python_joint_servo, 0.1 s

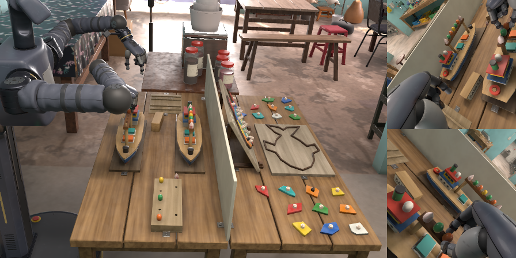R joints 95 18 -91 127 55 -93 98, 414 28 174, 3 1 -100, 98 18 3, 4, tips 17 33 124, 17 59 126, 7 45 63, -10 43 56, -22 42 51. L joints 113 86 -97 121 102 -66 -4, 435 313 243, 0 0 -100, -77 64 0, 47, tips 15 -4 124, 15 -89 125, 7 -43 74, -10 -40 66, -21 -39 59. Torso joints 652. Camera 467 -1463 914, 13 87 -48, 99 -11 6
right.servo_j([1.654, 0.309, -1.595, 2.215, 0.962, -1.627, 1.716])
right.gripper.move(0.004)
right.move_thumb(0.017, 0.033, 0.124)
right.move_index(0.017, 0.059, 0.126)
right.move_middle(0.007, 0.045, 0.063)
right.move_ring(-0.010, 0.043, 0.056)
right.move_little(-0.022, 0.042, 0.051)
left.servo_j([1.972, 1.506, -1.694, 2.120, 1.779, -1.149, -0.071])
left.gripper.move(0.047)
left.move_thumb(0.015, -0.004, 0.124)
left.move_index(0.015, -0.089, 0.125)
left.move_middle(0.007, -0.043, 0.074)
left.move_ring(-0.010, -0.040, 0.066)
left.move_little(-0.021, -0.039, 0.059)
torso.move(0.652)

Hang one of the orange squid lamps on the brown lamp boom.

right.servo_j([1.655, 0.308, -1.593, 2.214, 0.964, -1.628, 1.716])
right.gripper.move(0.002)
right.move_little(-0.021, 0.041, 0.052)
left.gripper.move(0.046)
left.move_ring(-0.010, -0.041, 0.065)
